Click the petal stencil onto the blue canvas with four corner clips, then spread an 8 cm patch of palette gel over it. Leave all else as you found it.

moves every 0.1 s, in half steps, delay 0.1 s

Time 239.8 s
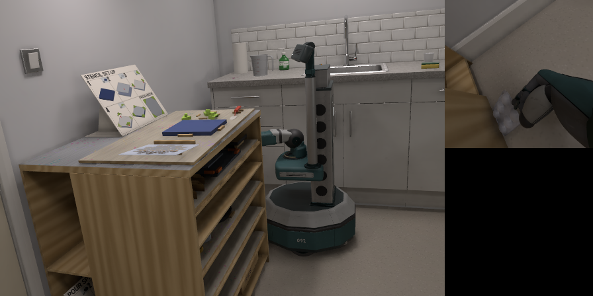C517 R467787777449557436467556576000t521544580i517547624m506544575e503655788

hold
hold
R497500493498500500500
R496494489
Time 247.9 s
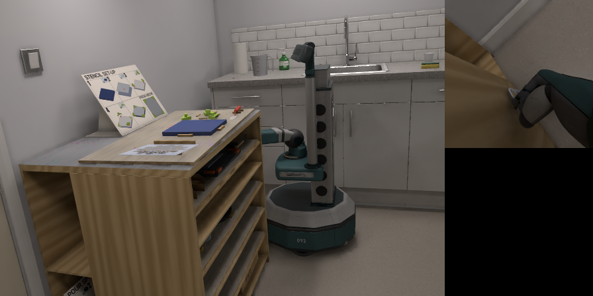C517 R460775756448547429466566568000t521544580i517548624m506544575e506645774

hold
hold
hold
R502500510
R503500518502500502500
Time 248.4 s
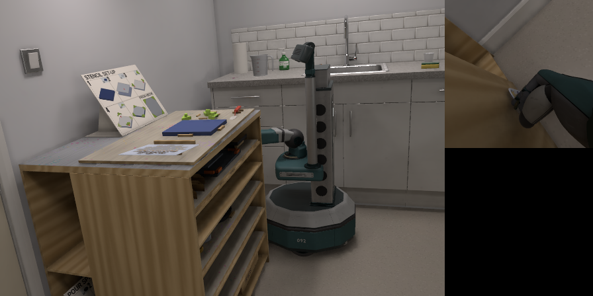C517 R460775756448547429466566568000t521544580i517546624m506544575e506645774

R503506516
R502514510
R501518504
R498516498
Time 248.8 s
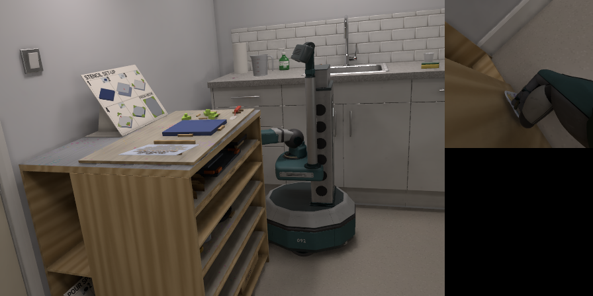C517 R461777759447547430466564569000t521544580i517546624m506544575e506647776

R497510494
R497504493498500498500
R496502491
R497504493
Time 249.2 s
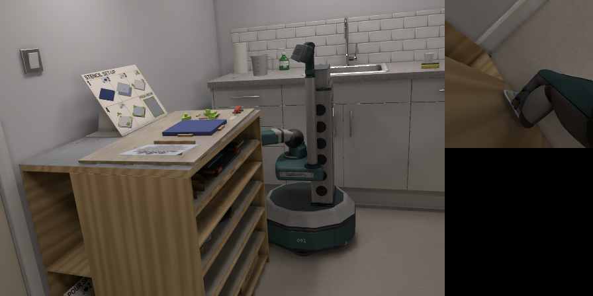C517 R460778757447547429467565568000t521544580i517546624m506544575e506649775

R499506494498500500500
R499508494
R499508496
R499508496
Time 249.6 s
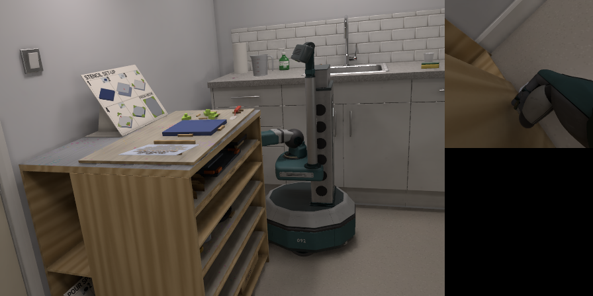C517 R459780756447546429467566568000t521544580i517546624m506544575e506650774

R499508496
R500508498
hold
R500502500
